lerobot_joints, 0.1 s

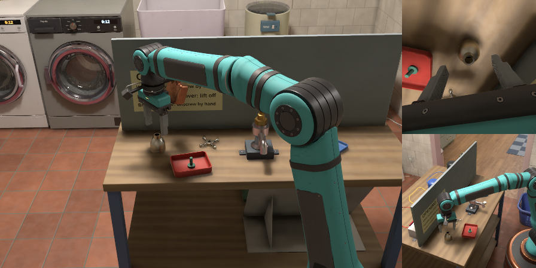R joints -16 13 86 0 81 91, 760 206 938, 0 0 -100, 97 26 0, 74. Camera -413 582 1646, 78 -35 -52, -42 -91 -2
{"j1.pos": -16.5, "j2.pos": 12.9, "j3.pos": 86.4, "j4.pos": -0.1, "j5.pos": 80.5, "j6.pos": 91.4, "grip.pos": 67}

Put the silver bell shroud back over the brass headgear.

{"j1.pos": -16.5, "j2.pos": 13.0, "j3.pos": 87.2, "j4.pos": -0.1, "j5.pos": 79.7, "j6.pos": 91.5, "grip.pos": 67}
